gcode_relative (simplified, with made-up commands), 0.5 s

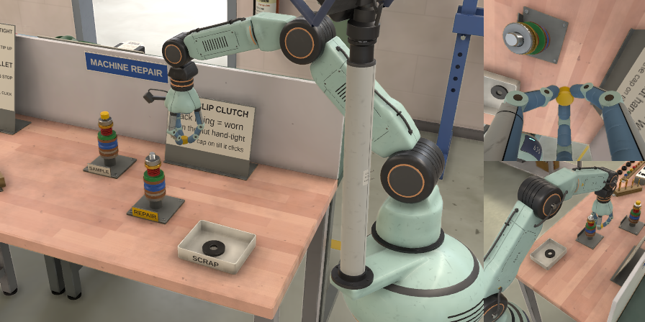R 523 302 193, 1 1 -100, 41 -91 -1, 18, tips 0 -16 146, 15 8 146, -15 9 146. Base. Camera -838 962 1000, 73 -46 -50, -52 -85 1

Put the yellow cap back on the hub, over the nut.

G91 G1 X-6.8 Y84.2 Z17.0 A0.0 B-0.1 C-6.7 S3.2
